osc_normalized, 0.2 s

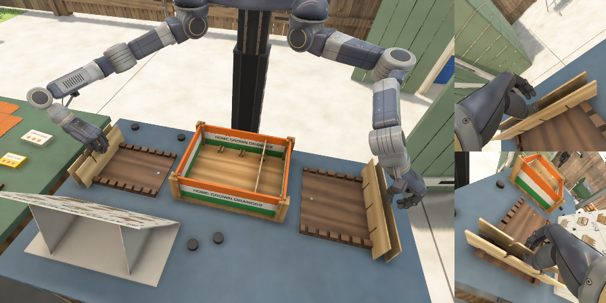R 518 -446 81, 0 1 -100, 0 100 1, 12, tips 15 33 125, 24 60 125, 6 61 126, -10 40 66, -21 39 60. L 520 551 119, 0 0 -100, -1 -100 0, 13, tips 15 -33 124, 23 -60 125, 6 -61 125, -10 -40 66, -21 -39 59. Base. Camera 1024 159 749, -67 -16 -73, -24 97 1

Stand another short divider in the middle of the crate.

[0.000, 0.000, 0.000, 0.000, 0.000, 0.000, 0.93, 0.000, 0.036, -0.003, 0.000, -0.032, 0.000, 0.000, -0.032, -0.001, 0.000, 0.000, 0.000, 0.000, 0.000, 0.000, 0.000, 0.000, 0.000, 0.000, 0.000, 0.000, 0.73, 0.000, 0.000, 0.000, 0.000, 0.000, 0.000, 0.000, 0.000, 0.000, 0.000, 0.000, 0.000, 0.000, 0.000, 0.000, 0.000, 0.000, 0.000]
